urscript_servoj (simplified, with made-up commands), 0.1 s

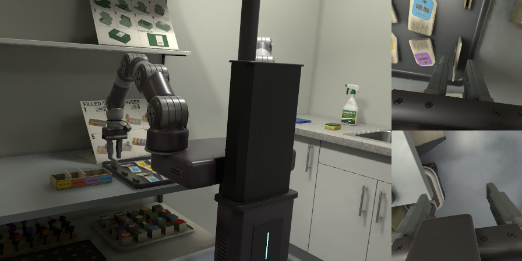R joints 41 23 27 104 0 26 -41, 329 -425 86, 0 0 -100, 0 -100 0, 94. L joints -6 53 13 67 0 48 6, 564 132 62, -1 0 -100, -1 100 0, 28. Torso joints 693. Base. Camera -887 774 475, 79 -58 -18, -58 -81 5
right: servoj([0.7201, 0.4053, 0.4628, 1.8175, 0.0008, 0.4566, -0.7208])
right: rq_move(0)
left: servoj([-0.1093, 0.9278, 0.2203, 1.1686, 0.0045, 0.8365, 0.1134])
left: rq_move(180)
set_torso([0.693])
set_base([0.000, 0.000, 0.0000])

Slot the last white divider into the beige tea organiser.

right: servoj([0.7207, 0.4049, 0.4630, 1.8180, 0.0011, 0.4562, -0.7217])
left: servoj([-0.1108, 0.9575, 0.2339, 1.1597, 0.0014, 0.7967, 0.1171])
set_base([0.000, 0.000, 0.0002])
